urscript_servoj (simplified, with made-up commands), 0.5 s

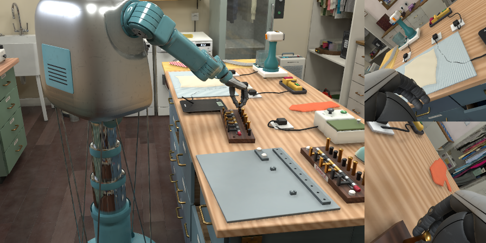R joints 52 14 -58 53 6 -76 69, 594 -245 56, -8 -19 -98, 84 -54 4, 1, tips 14 38 124, 25 57 126, 6 51 124. L joints 91 70 -103 110 -116 45 -144, 481 320 223, 0 0 -100, -97 26 0, 60, tips 15 -9 125, 21 -84 126, 4 -85 125. Torso joints 469. Base. Camera -800 -1141 632, 69 62 -37, 67 -74 0
right: servoj([0.9003, 0.2384, -1.0086, 0.9309, 0.1035, -1.3241, 1.2064])
right: rq_move(253)
right: set_thumb([0.014, 0.038, 0.124])
right: set_index([0.025, 0.057, 0.126])
right: set_middle([0.006, 0.051, 0.124])
left: servoj([1.5862, 1.2304, -1.7919, 1.9234, -2.0313, 0.7852, -2.5140])
left: rq_move(96)
left: set_thumb([0.015, -0.009, 0.125])
left: set_index([0.021, -0.084, 0.126])
left: set_middle([0.004, -0.085, 0.125])
set_torso([0.469])
set_base([0.000, 0.000, 0.0000])

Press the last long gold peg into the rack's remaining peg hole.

right: servoj([0.9089, 0.2614, -0.9952, 0.9979, 0.1154, -1.3806, 1.1868])
right: rq_move(227)
right: set_thumb([0.014, 0.034, 0.123])
right: set_index([0.024, 0.061, 0.125])
right: set_middle([0.006, 0.058, 0.124])
left: servoj([1.5864, 1.2314, -1.7919, 1.9241, -2.0314, 0.7850, -2.5142])
set_base([0.000, 0.000, -0.0002])
